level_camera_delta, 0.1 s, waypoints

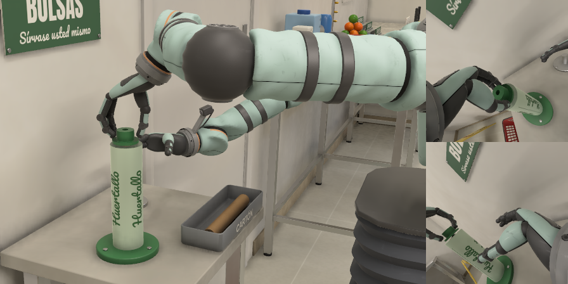R -126 361 1114, -21 -1 -98, -98 1 20, 76, tips 12 -5 105, 18 83 105, 4 84 105. L -148 284 983, 1 100 0, 99 -1 -13, 34, tips 13 -16 104, 18 -63 105, 4 -63 105. Base. Camera 519, 1 29 96, 100 -2 0

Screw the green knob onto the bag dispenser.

R500500500501500500501t500499500i500500500m499500500 L499499500499420500499t500500500i500501500m500500500 B500500500
